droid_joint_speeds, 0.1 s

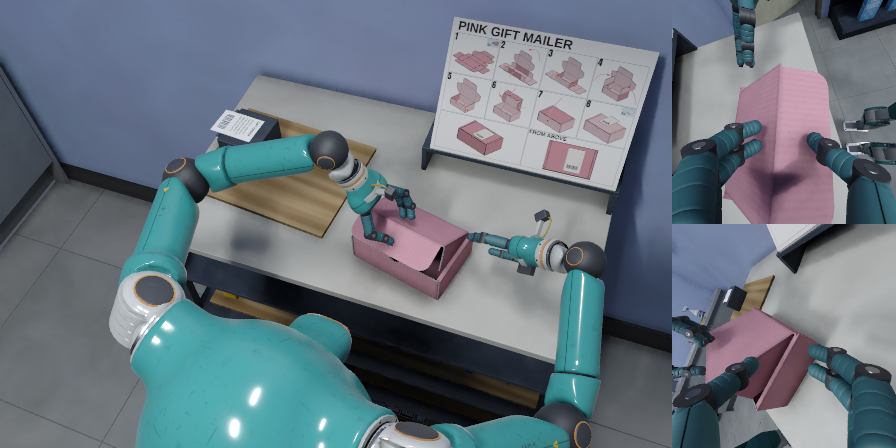R joints 47 39 -15 79 95 -76 88, 559 -132 965, 17 83 -53, 48 -54 -69, 53, tips 0 -36 145, 12 35 146, -12 34 146. L joints 73 49 -48 105 86 -74 60, 476 29 1017, 15 -51 -85, -97 6 -21, 49, tips 0 34 146, 12 -32 147, -12 -32 146. Torso joints 484. Base. Camera -239 -370 2129, 47 37 -80, 52 -85 -8

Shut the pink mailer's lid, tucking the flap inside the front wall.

[0.76, -0.51, -0.25, -1.42, 0.00, -0.19, -0.57, 0.57, 0.000, 0.000, 0.000, 0.000, 0.000, 0.000, 0.000, 0.000, 0.000, 0.00, 0.00, 0.00, 0.01, 0.00, 0.00, 0.01, 0.62, 0.000, 0.000, 0.000, 0.000, 0.000, 0.000, 0.000, 0.000, 0.000, 0.000, 0.000, 0.000, 0.00]
